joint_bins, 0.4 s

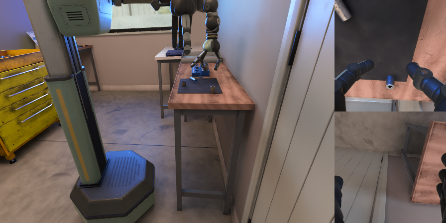R joints 137 56 -133 124 -75 19 61, 436 -314 1063, 0 0 -100, 0 100 0, 126, tips 0 -75 145, 23 74 147, 0 74 147, -23 74 147. L joints 90 14 -109 59 -66 21 -53, 638 73 897, -6 -22 -97, 98 -20 -1, 42, tips 0 31 145, 23 -102 129, 0 -29 147, -23 -101 131. Torso joints 770. Base. Camera 354 -914 1128, 3 90 -44, 100 -5 -5

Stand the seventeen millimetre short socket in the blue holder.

128 128 128 128 128 128 128 255 128 128 128 128 128 128 128 128 128 128 128 128 82 147 174 143 179 133 148 86 128 128 128 128 128 128 128 128 128 128 128 128 128 128 128 128
